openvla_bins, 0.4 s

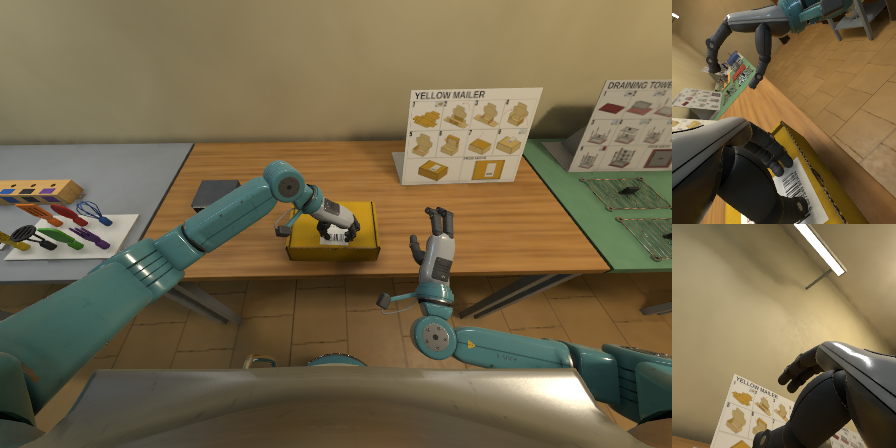R 194 5 501, 3 -54 84, 33 -79 -52, 60, tips 15 9 124, 21 84 126, 4 84 125. L 4 33 590, 1 53 85, -100 0 1, 36, tips 14 -21 124, 22 -72 125, 4 -72 126. Base. Head 0 55. Camera 593, 0 -58 -82

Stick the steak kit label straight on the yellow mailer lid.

128 128 128 128 128 128 159 128 128 128 128 128 128 128 128 128 128 122 122 128 128 128 96 128 128 128 128 128 128 128 128 128 128 128 128 128 128
